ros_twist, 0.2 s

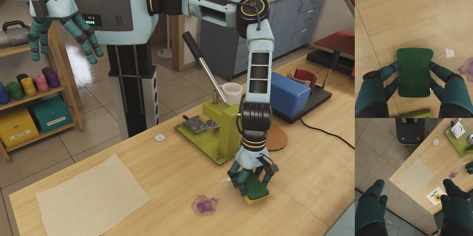R 473 51 388, 0 0 -100, 0 100 0, 112, tips 19 -66 131, 19 66 131, -19 66 131, -19 -66 131. L 493 509 23, 15 8 -98, 47 -88 0, 47, tips 19 32 132, 19 -31 132, -19 -32 131, -19 33 131. Camera 971 366 620, -78 -11 -62, -13 99 -1

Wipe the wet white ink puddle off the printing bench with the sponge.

right_twist: {linear: {x: 0.001, y: 0.004, z: 0.000}, angular: {x: 0.00, y: 0.00, z: 0.00}}
right_gripper: {position: 0.112}
right_thumb: {thumb_x: 0.000, thumb_y: 0.000, thumb_z: 0.000}
right_index: {index_x: 0.000, index_y: 0.000, index_z: 0.000}
right_middle: {middle_x: 0.000, middle_y: 0.000, middle_z: 0.000}
right_ring: {ring_x: 0.000, ring_y: 0.000, ring_z: 0.000}
left_twist: {linear: {x: -0.041, y: 0.062, z: 0.072}, angular: {x: 0.00, y: 0.00, z: 0.00}}
left_gripper: {position: 0.033}
left_thumb: {thumb_x: 0.000, thumb_y: 0.000, thumb_z: 0.000}
left_index: {index_x: 0.000, index_y: 0.000, index_z: 0.000}
left_middle: {middle_x: 0.000, middle_y: 0.000, middle_z: 0.000}
left_ring: {ring_x: 0.000, ring_y: 0.000, ring_z: 0.000}
